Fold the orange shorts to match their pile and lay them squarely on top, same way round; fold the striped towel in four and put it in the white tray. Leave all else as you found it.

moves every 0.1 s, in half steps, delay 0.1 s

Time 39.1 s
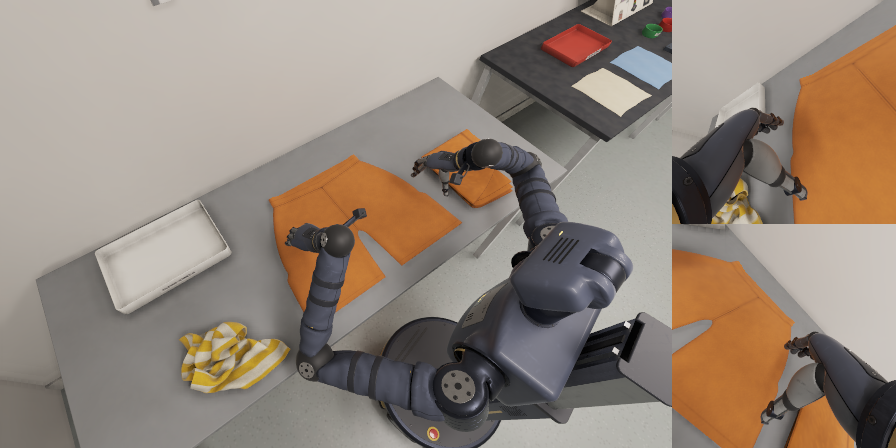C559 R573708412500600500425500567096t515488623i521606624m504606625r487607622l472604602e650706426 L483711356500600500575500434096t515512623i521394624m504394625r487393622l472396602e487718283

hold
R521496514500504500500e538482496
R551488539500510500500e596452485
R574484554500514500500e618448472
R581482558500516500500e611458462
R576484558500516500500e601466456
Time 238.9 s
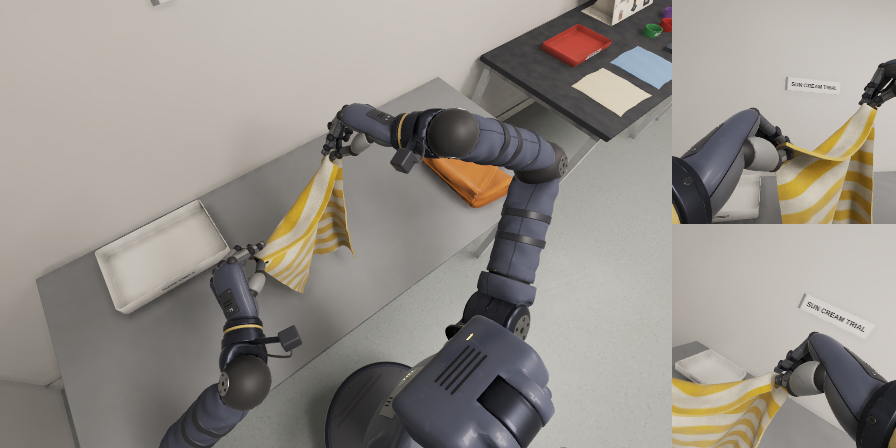C559 R497618357444583505434452557000t514540625i522552626m501551626r488547622l472549609e604633364 L465637315520551583562559449000t516459624i521448626m502452626r488453622l472452609e424688232

R506516495497482504500 L506484477483492511500
R505518493498482505500 L504484478485492510500
R504518491498482505500 L504482478485492510500
R505516493498482505500 L505484479485492510500
R503514492499484503500 L506484481487492509500
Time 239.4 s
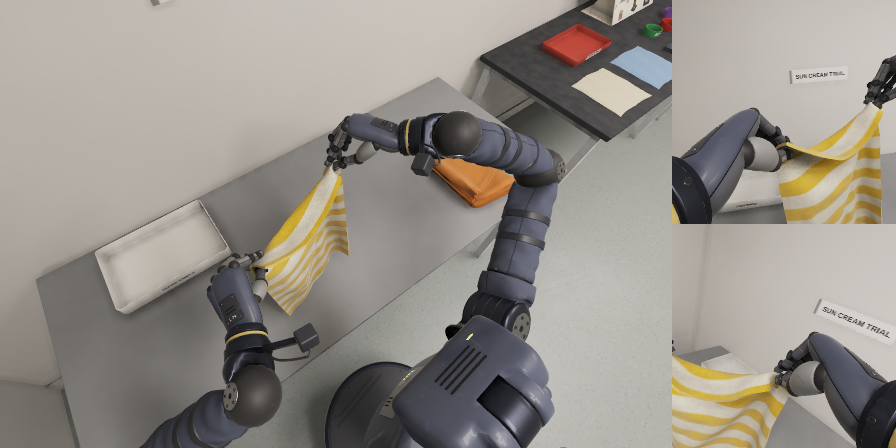C559 R498622355441580495428450548000t514540625i522552626m501550626r488547622l472549609e609641367 L466634310510563577561557445000t516459624i521448626m502452626r488453622l472452609e423674233

R504514494499484503500 L504486482487494509500
R503514492498484505500 L504486482487494509500
R503514492498486505500 L505486484488494508500e505452497
R504514494499486503500 L506486486488494508500e504452489
R502512495499488503500 L505488484487494506500e503456487
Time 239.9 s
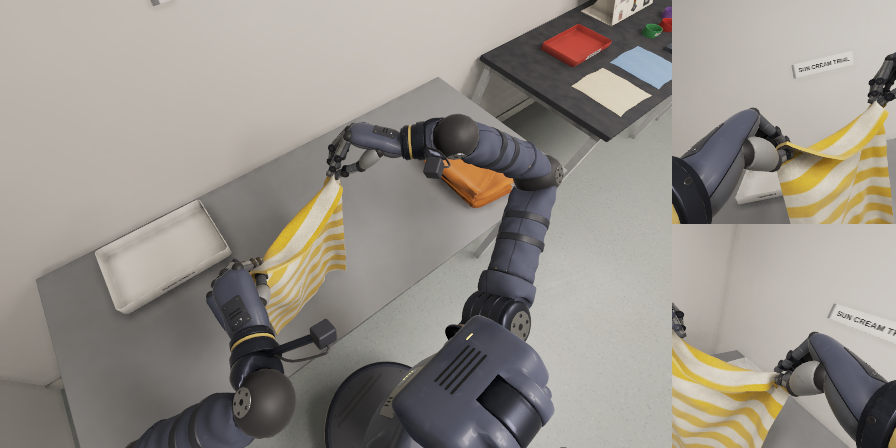C559 R499626353439578485423447537000t514540625i522552626m501550626r488547622l472549609e611647368 L467630305499573569560555442000t516458624i521448626m502452626r488453622l472452609e424661233

R501510493499488503500 L504490485489494505500e505458488
R501512493499488503500 L503490487492494506500e506460486
R502510495499490503500 L504492489492496506500e506466486
R500506496 Le505480493
hold
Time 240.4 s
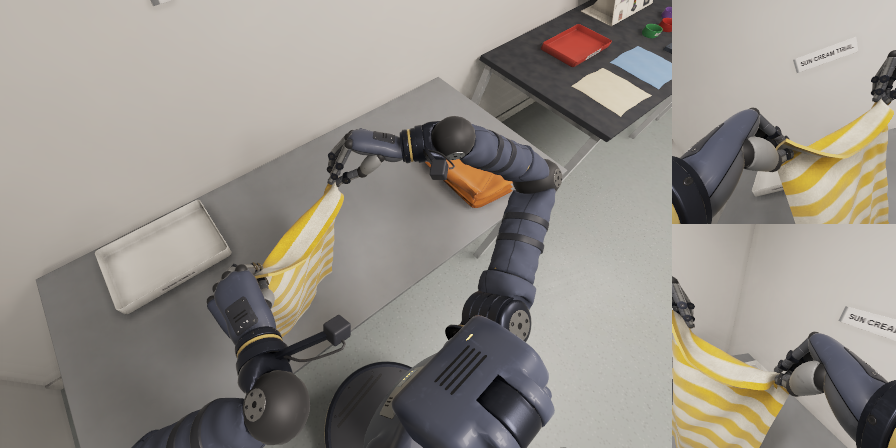C559 R499628351439577480422446531000t514540625i522552626m501550626r488547622l472549609e613650369 L467629302493577564560554441000t516458624i521447626m502452626r488453622l472452609e425652230

hold
hold
L500498500
hold
hold
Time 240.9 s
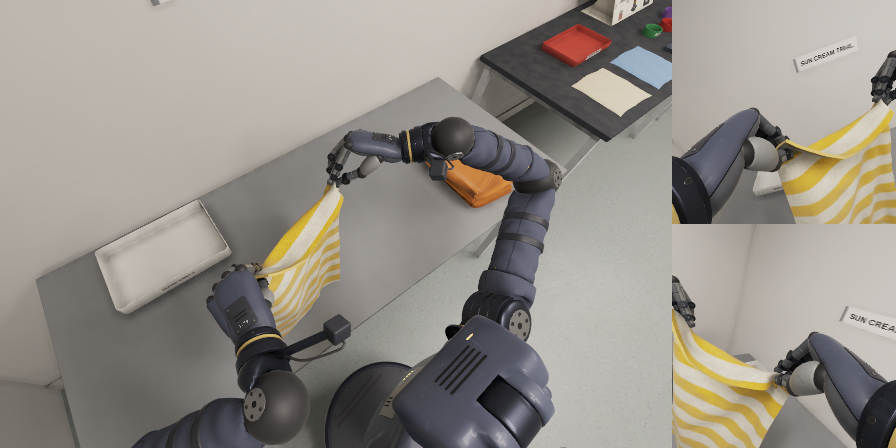C559 R499628351439577480422446531000t514540625i522552626m501550626r488547622l472549609e613650369 L467629302493577564560554441000t516458624i521447626m502452626r488453622l472452609e425652230

hold
hold
hold
hold
hold
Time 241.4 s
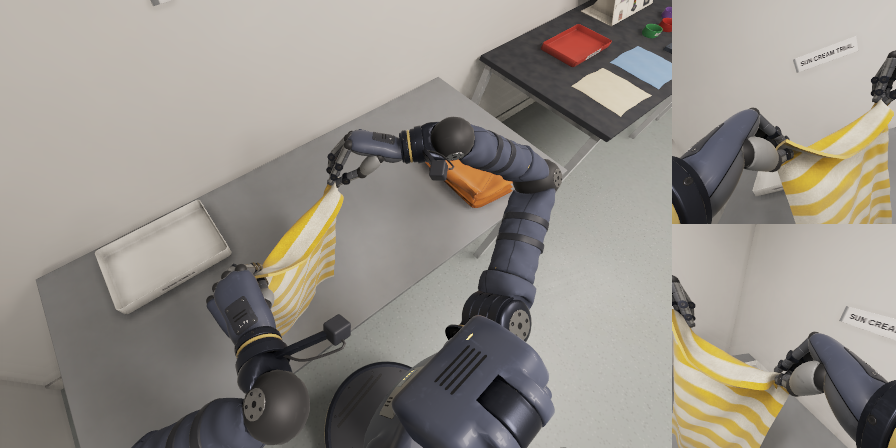C559 R499628351439577480422446531000t514540625i522552626m501550626r488547622l472549609e613650369 L467629302493577564560554441000t516458624i521447626m502452626r488453622l472452609e425652230

hold
hold
hold
hold
hold
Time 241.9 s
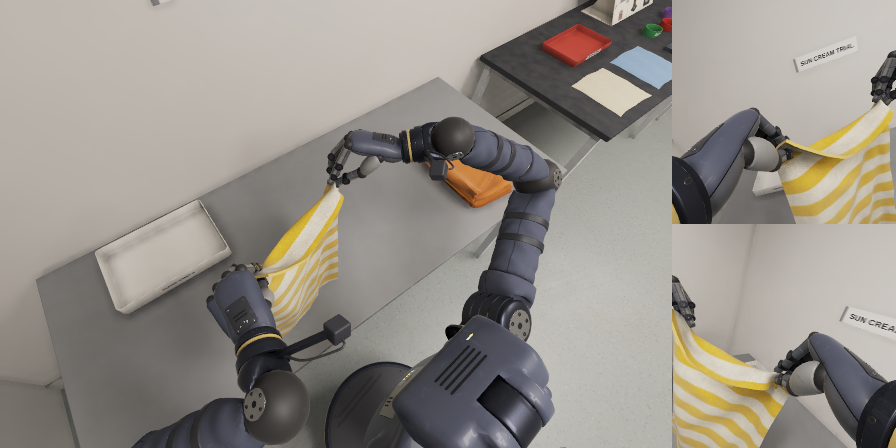C559 R499628351439577480422446531000t514540625i522552626m501550626r488547622l472549609e613650369 L467629302493577564560554441000t516458624i521447626m502452626r488453622l472452609e425652230

hold
hold
hold
hold
hold
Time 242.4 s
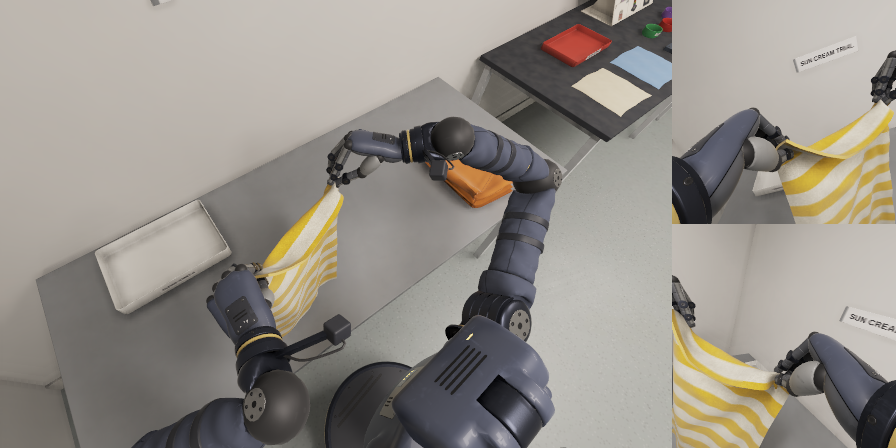C559 R499628351439577480422446531000t514540625i522552626m501550626r488547622l472549609e613650369 L467629302493577564560554441000t516458624i521447626m502452626r488453622l472452609e425652230

hold
hold
hold
hold
hold
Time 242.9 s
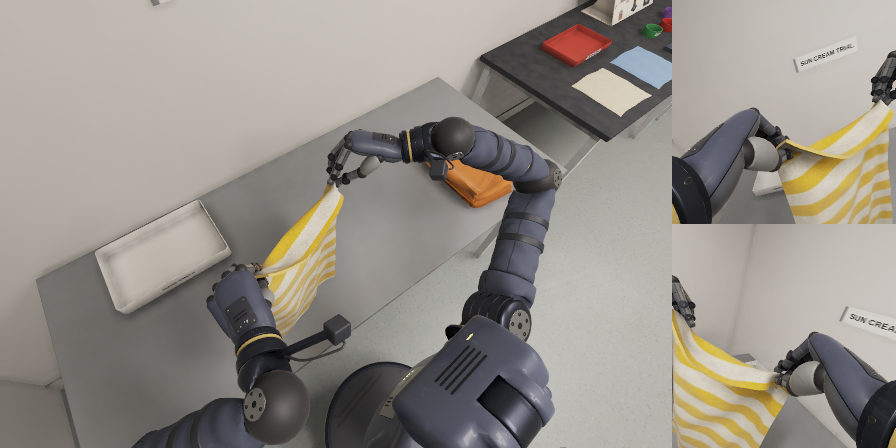C559 R499628351439577480422446531000t514540625i522552626m501550626r488547622l472549609e613650369 L467629302493577564560554441000t516458624i521447626m502452626r488453622l472452609e425652230

hold
hold
hold
hold
hold
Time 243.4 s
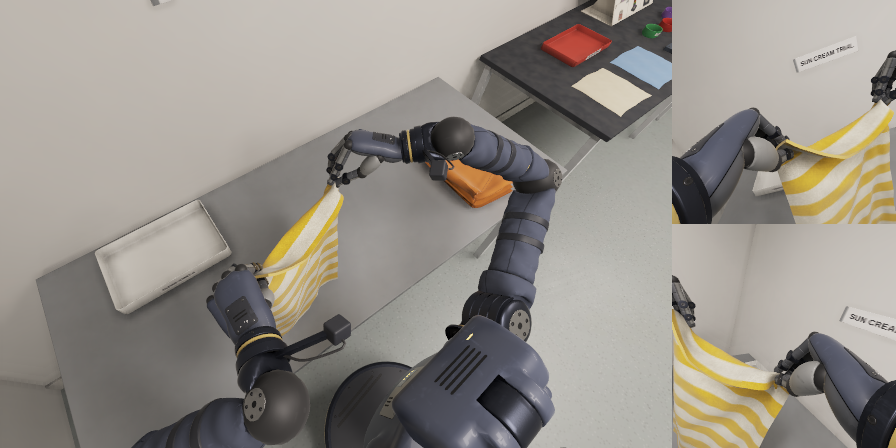C559 R499628351439577480422446531000t514540625i522552626m501550626r488547622l472549609e613650369 L467629302493577564560554441000t516458624i521447626m502452626r488453622l472452609e425652230

hold
hold
hold
hold
hold
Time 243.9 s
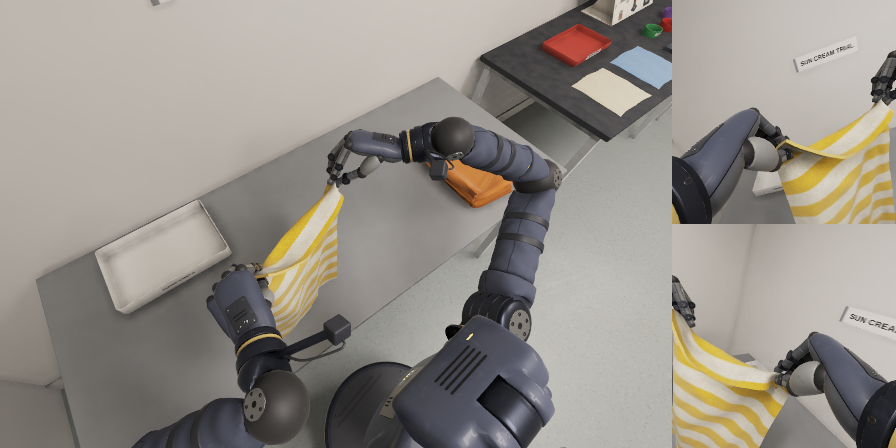C559 R499628351439577480422446531000t514540625i522552626m501550626r488547622l472549609e613650369 L467629302493577564560554441000t516458624i521447626m502452626r488453622l472452609e425652230

hold
hold
R509508504 L510508502e502494499
R518516509 L516516505e503490496
R524520512 L519520506e504486489
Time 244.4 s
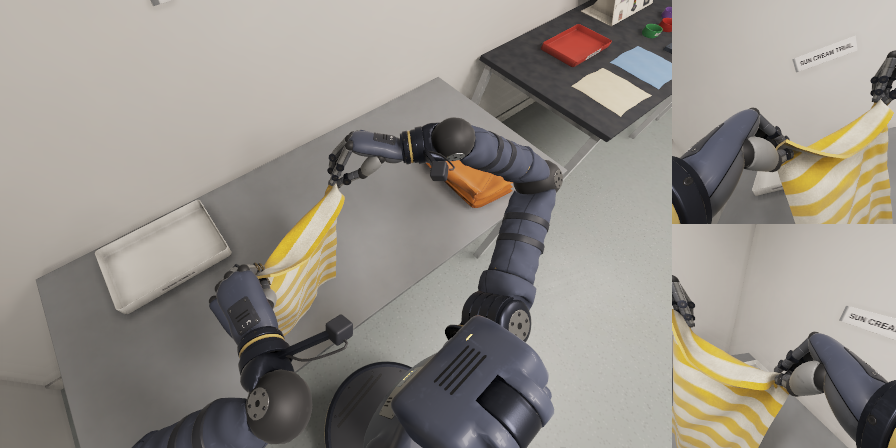C559 R501630352439577481422446531000t514540625i522552626m501550626r488547622l472549609e615652368 L469630303493577564560554441000t516458624i521447626m502452626r488453622l472452609e425651229

R522522512 L520520508e504482485
R519524511 L517522507e504484485
R515524512 L513522507e502492495
R513524512 L510522506e500502504
R512524510 L510526506499500498500e499506507
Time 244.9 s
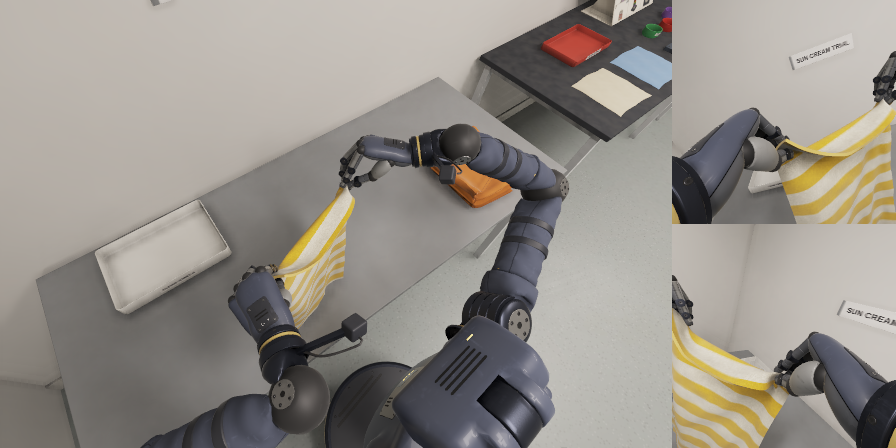C559 R506637355439577481422446531000t514540625i522552626m501550626r488547622l472549609e621657367 L473636305493577564560554441000t516458624i521447626m502452626r488453622l472452609e426649227

R508526507499498498500 L505526506
R500524504 L500524504
R488524508500500500500 L488524508
R478524513 L477524512
R470524520 L469524518
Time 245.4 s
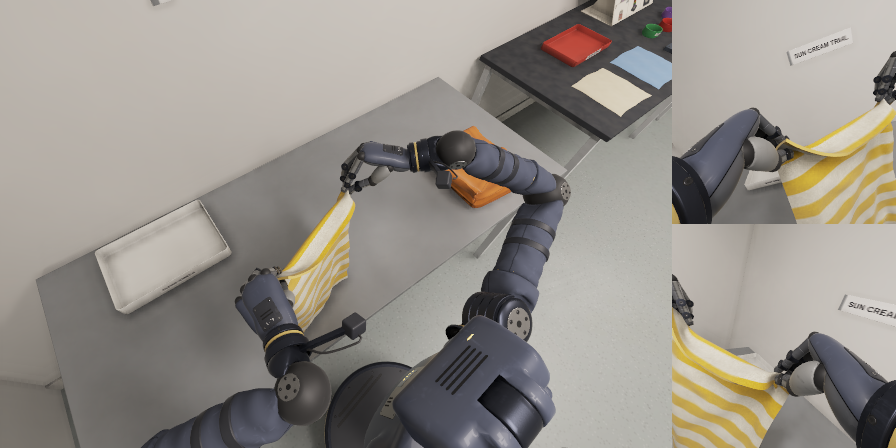C559 R505643358439577480421446531000t514540625i522552626m501550626r488547622l472549609e622660367 L472643307494577563560554441000t516458624i521447626m502452626r488453622l472452609e424654227

R464526522 L464526522
R466526522 L464526522
R468526521 L468526521
R470526520499500498500 L469526518498500501500
R470526520e479494508 L470526520497500499500
